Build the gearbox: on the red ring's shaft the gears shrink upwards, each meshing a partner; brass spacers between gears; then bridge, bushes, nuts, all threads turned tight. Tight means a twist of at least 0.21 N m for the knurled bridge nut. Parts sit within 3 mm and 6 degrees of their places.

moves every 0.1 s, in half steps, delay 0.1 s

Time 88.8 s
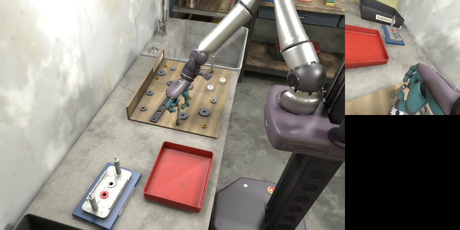C543 R507689460508598485412500452014t517527607i517568607m507543574r490540566l478539560e586576501

Rt500505499i500495500
hold
Rt500504500i500495500
Ri500495500
Ri500495500
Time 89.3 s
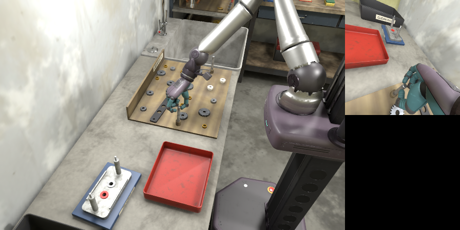C543 R507689460508598485412500452007t517532606i518563608m507543574r490540566l478539560e586576501

Rt500502500i500495500
Rt500503500i500495500
Rt500503500i500495500
Rt500500499i500499499
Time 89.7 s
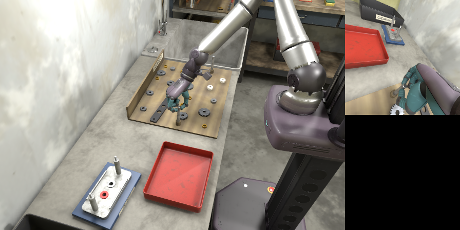C543 R507689460508598485412500452002t517533607i518557608m507543574r490540566l478539560e586576501

Rt501503497i501497497m500500498r500501498l501501498
Rt501507496i501494496m500500497r500500497
Rm500500497r500500497l501500497
Rt501507497i502492497m500500497r500500497l501500497
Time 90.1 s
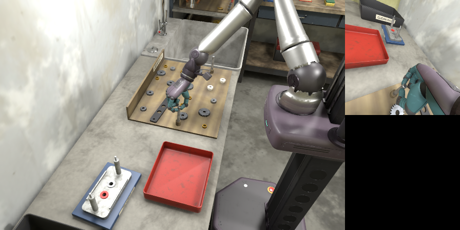C543 R507689460508598485412500452001t517534606i519557607m507543572r490540564l479540558e586576501

R502492498m500500497r500500497
R502486498t501508497i501492496m500500497r500500497l500500498
R502478500m500500497r500500497l500500498
R502470500
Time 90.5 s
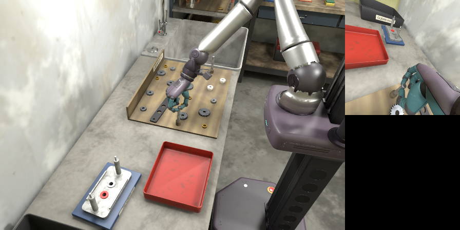C543 R507688460508598485412500452001t518534606i519556608m507543568r490540560l479540555e587575500

R502458500t501508496m500500497r500501497l500501498
R504448498
R502440500
R502438500m500501498r499501499l500501498
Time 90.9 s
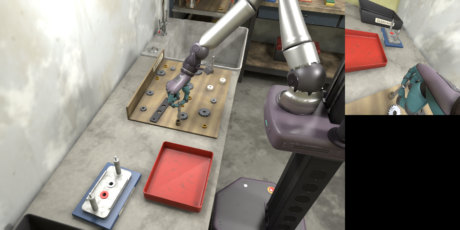C543 R508680460508598485412500452001t518534606i518556608m507543565r490541557l479541553e590569496

R500442500
R502450500
R502468500m500501499r500502499
hold
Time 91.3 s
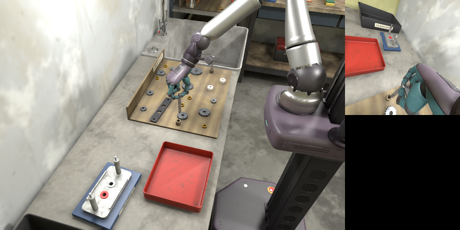C543 R508670460508599485412500452001t518534606i518556608m507544563r490542556l478541551e594564492

hold
hold
R495482490
R489466479
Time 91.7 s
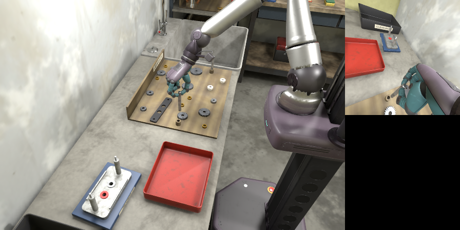C543 R507669460508598485412500452002t518534606i518556608m507545562r490543556l478541551e594564492

R473454460500502500500
R460454442500504500500
R447456427498506502500
R438458416498508502500
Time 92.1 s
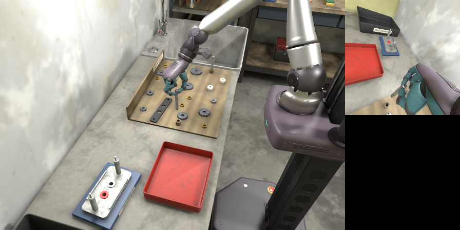C543 R502662453508598485411500454002t518534606i518556608m507545562r490543556l478541551e590559484

R434464408498508502500
R432468404500510502500
R431472400500510502500
R429476400500510504500
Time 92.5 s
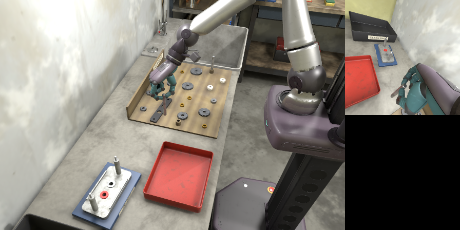C543 R489656436507598483409499458002t518534606i518556608m507545562r490543556l478541551e580556473

R428480403500508504500
R428484403498508502500
R430488402498510502500
R429492400498510502500
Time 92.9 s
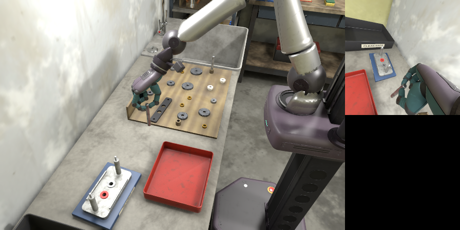C543 R476653418505598483407498463002t518534606i518556608m507545562r490543556l478541551e568556460

R429496400500510504500
R429500400500508504500
R430508402500508504500
R430514404500510502500
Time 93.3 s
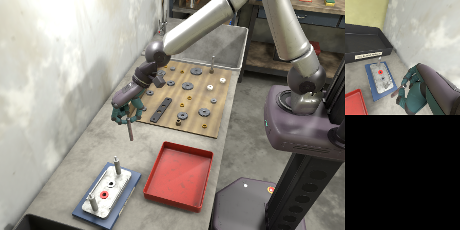C543 R462652400503598482405497469002t518534606i518556608m507545562r490543556l478541551e557560445

R432522406500510502500
R434530408498510504500t500507497i502492495
R441542418498508504500
R449550431
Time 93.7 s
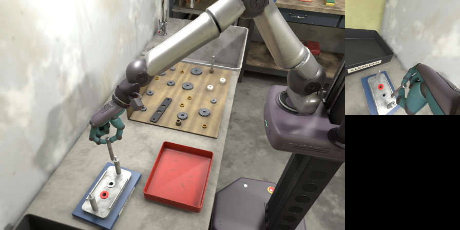C543 R449657382501598482403496474002t518534606i519556608m507545562r490543556l478541551e547569429

R465556450500504502500
R476556468
R489550483
R495540492
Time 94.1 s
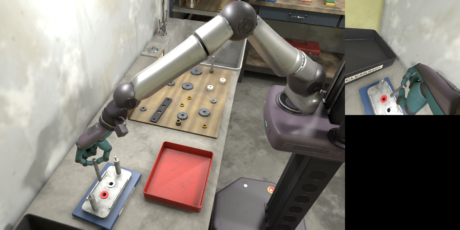C543 R442668373500598482403495477002t517534606i519556608m507545562r490543556l478541551e541578422

R500524500
hold
hold
hold
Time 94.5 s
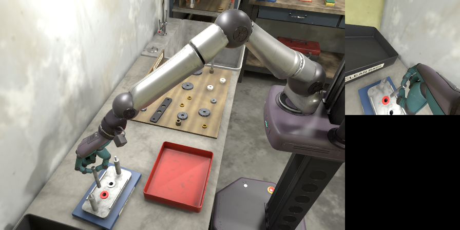C543 R442672372499598482403495477002t517534606i519556608m507545562r490543556l478541551e540580421

hold
hold
hold
R504494504
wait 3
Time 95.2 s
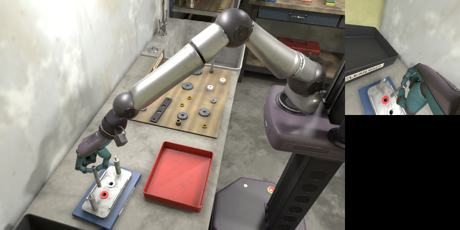C543 R442672372499598482403495477002t517534606i519556608m507545562r490543556l478541551e540580422

R512518497
R520538493
R520544493
R512532495
R506520500
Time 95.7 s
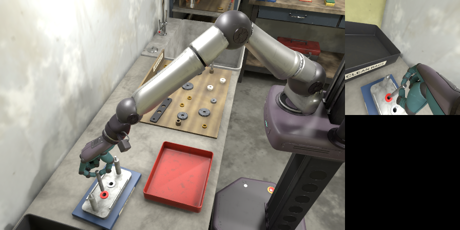C543 R444678371499598482403495477002t517534606i519556608m507545562r490543556l478541551e539581420

R504516502
R502512502
R502510502
R502508502
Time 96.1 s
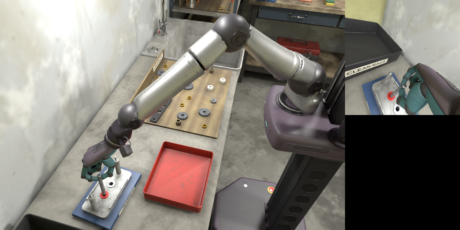C543 R444681371499598482403495477002t517534606i519556608m507545562r490543556l478541551e538583420

R504508502
R504510500
R504512500
R504514500
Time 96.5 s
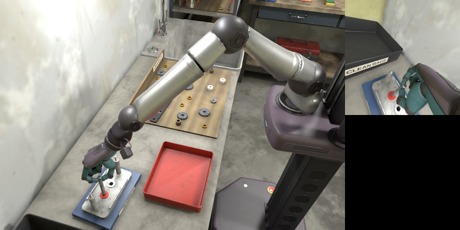C543 R445683371499598482403495477002t517534606i519556608m507545562r490543556l478541551e538584419

R502512500
R502508500
R502506502t502507497i501491494
hold
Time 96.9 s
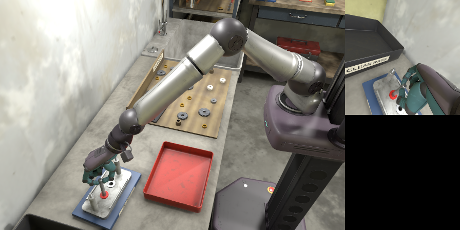C543 R444686371499598482403495477002t517534606i519556608m507545562r490543556l478541551e537585419

hold
hold
Rt500505498i501494496
R502496500t500502500i500498499
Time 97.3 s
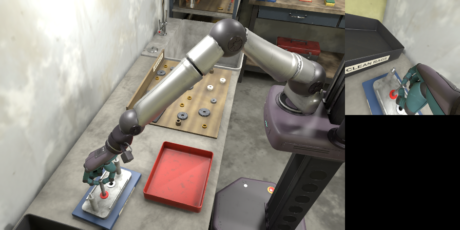C543 R445686371499598482403495477002t518534606i519556608m507545562r490543556l478541551e537586419

Rt500499500i500501500
R502492502t500496501i500503500
R502480502t500495501i499505500
R504464504t499491499i499511499m500499505r500498504l500499504
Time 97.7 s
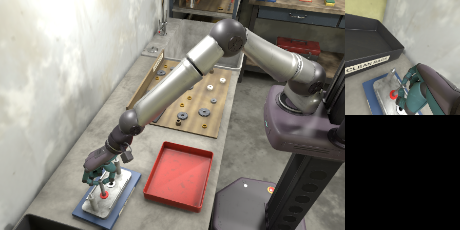C543 R444686371499598482403495477006t518531607i518559608m507545562r490543556l478541551e537585419

R507444508t499496500i499508500m500498507l500499503
R511428517t499499499m499499508r500498506l501498505
R527428544500502500500i500501500m499500506l500500503
R543436573m500500504r500500504l500500503
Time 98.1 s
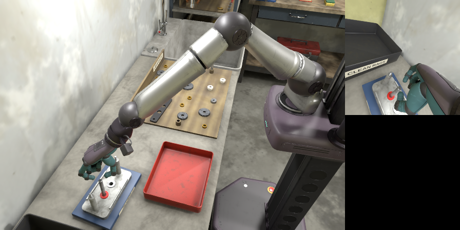C543 R445676372499598482403495477015t517526607i517567608m506543570r490541561l478540555e542577422

R558452596500504498500m500500503r500500502l500500502
R565462608500506498500r500500502
R567472612500508498500r500500502l501500501
R567476612500508498500l501500501
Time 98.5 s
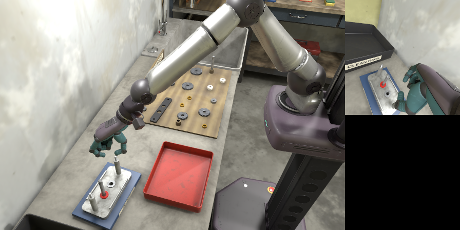C543 R455667390499598482402495480015t517526606i517568608m506543574r490541565l478540558e551565435

R567480612500508498500
R568484614500508498500l500499501
R568486614500508498500
R568488616500506498500
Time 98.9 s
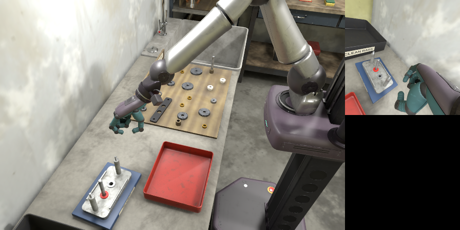C543 R467664410499598482401496485015t517526606i517568608m506543574r490541566l479539559e561558449

R570490616500506498500
R570492616500508498500
R570494614500508498500
R568496614500508498500
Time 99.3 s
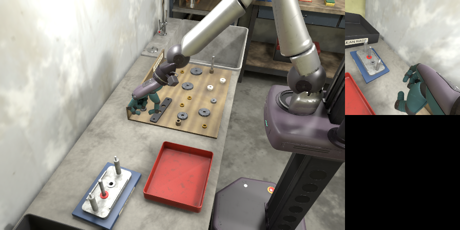C543 R479663431498598482401496490015t517526606i517568608m506543574r490541566l478539559e574555463

R568496616500506500500
R568496616500508500500
R568498616500508498500
R568498614500508498500
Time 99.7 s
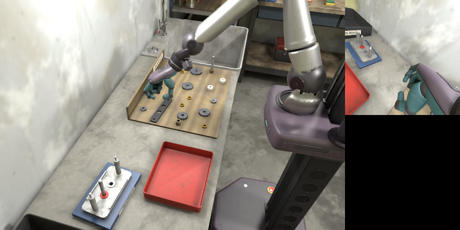C543 R491662452498598482400497495015t517526606i517568608m506543574r490541566l478539559e588555476

R568500614500508498500
R570502616500508498500
R570502614500508498500
R570504614500508498500
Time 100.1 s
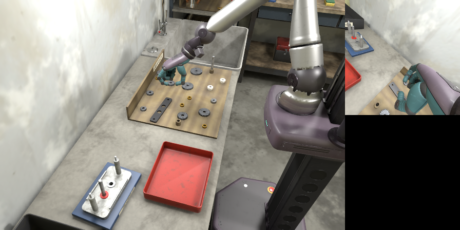C543 R503662473498598482400498500015t517526606i517568608m506543574r490541566l478539559e602557486

R568504614500508500500
R568504614502506500500
R568506614500506500500
R567508612500508498500
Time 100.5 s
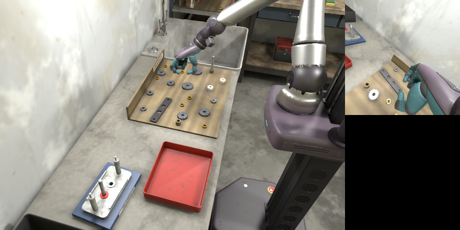C543 R515663494497598482400498504015t517526606i517568608m506543574r490541566l478539559e616562492

R567510612500508498500
R567510612502508498500
R567512610500508498500
R567512612500508498500
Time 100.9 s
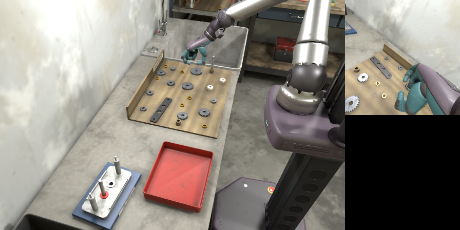C543 R527665514497598482400499509015t517526606i517568608m506543574r490541566l478539559e626568496

R567516612500508498500
R565518612502508500500
R565522610502508500500
R565524606502508498500
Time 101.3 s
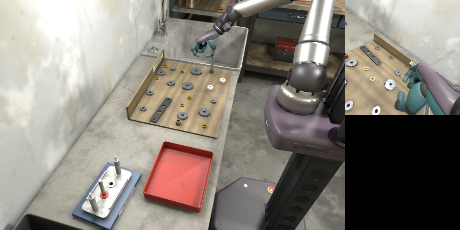C543 R539668535497598482401499514015t517526606i517568608m506543574r490541566l478539559e632575501

R561528600500506498500
R556530591500506498500
R545534575
R536534560e514548525
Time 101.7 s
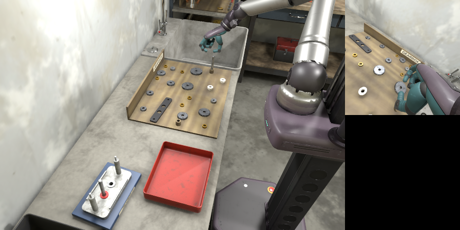C543 R550673553497598482402500518015t517526606i517568608m506543574r490541566l478539559e635583507

R525534540e509542521
R516532525
R509522509
R502510502
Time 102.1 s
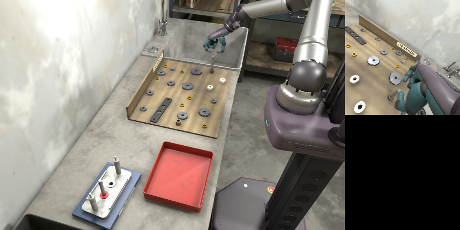C543 R554680561497598482402500519015t517526606i517568608m506543574r490541566l478539559e636590510

hold
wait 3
R500500496
R498500494
hold
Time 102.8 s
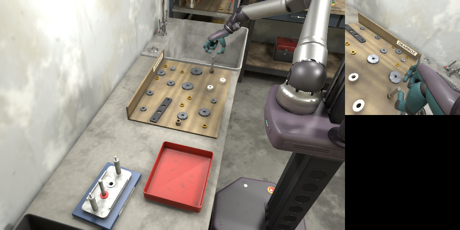C543 R555681561497598483402500519015t517526606i517568608m506543574r490541566l478539559e636590510

hold
hold
R502504496
R502510496
R502522498
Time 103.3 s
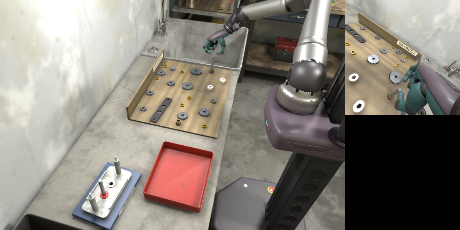C543 R554681561497598483402500519015t517526606i517568608m506543574r490541566l478539559e636590510

R500532498
R500532498
R500524498
R500516498
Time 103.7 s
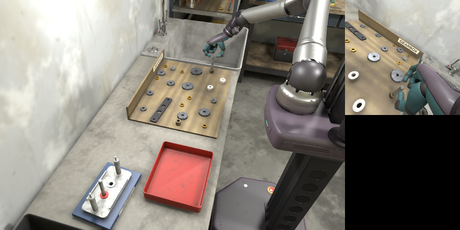C543 R554687561497598482402501519015t517526606i517568608m506543574r490541566l478539559e636593512

R500510498
hold
R502502498
R502500498
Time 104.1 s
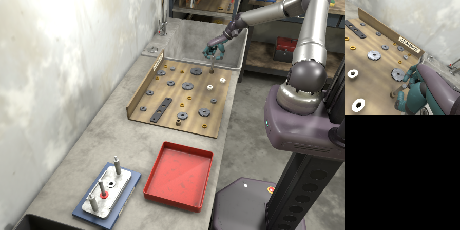C543 R554689561497598483402500519015t517526606i517568608m506543574r490541566l478539559e636594512

hold
hold
Rt500505500i500495500
hold
Ri501495500
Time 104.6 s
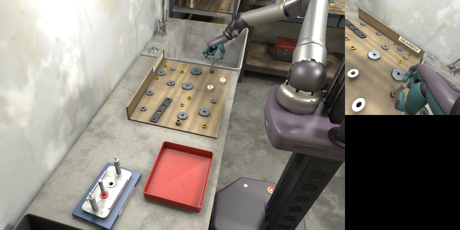C543 R554689561497598483402500519011t517529606i517565608m506543574r490541566l478539559e636594512

Ri501495500
Rt500501500i500495500
Rt500502500i500495500
Rt500503500i500495500
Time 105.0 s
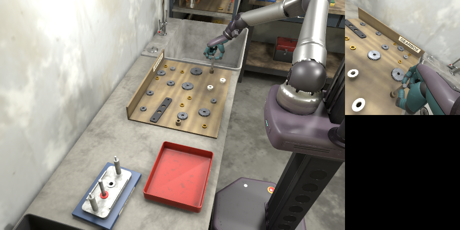C543 R554689561497598483402500519005t517532607i518559608m506543574r490541566l478539559e636594512

Rt501503500i501495500
Rt500500499i500498499
Rt501503498i501496497m500500499r500500499l501501499
Rt501506496i501494495m500500497r500500497l501500497
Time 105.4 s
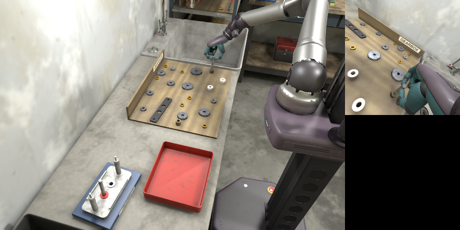C543 R554689561497598483402500519003t517533607i518557608m506543574r490541566l478539559e636594512

Rt501507496i501493496l501500497
R500496498t500508497i501492496m500500497r500500497
R500492498m500500497r500500497l501500498
R502486498i502492496m500500497l500500498
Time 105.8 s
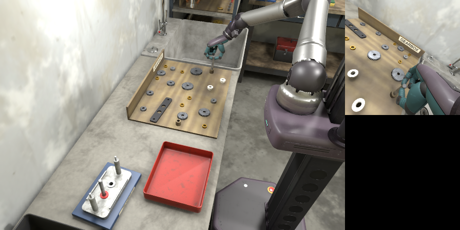C543 R554689561497598483402500519001t518534606i518557608m506543570r490540562l479539556e636594512

R502476498m500500497r500500497l500500498
R502468498t501507496m500500497l500501498
R500458498m500500497r500501497l500501498
R500450498
